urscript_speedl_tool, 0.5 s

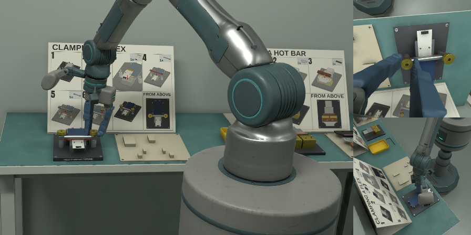R -215 666 1644, -9 100 2, -98 -9 19, 24. Camera 727, 2 34 94, 100 -7 0

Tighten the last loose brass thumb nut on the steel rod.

speedl(in_tool([-0.001, -0.010, 0.000, 0.00, -0.05, 0.60]), a=5)
rq_move(228)
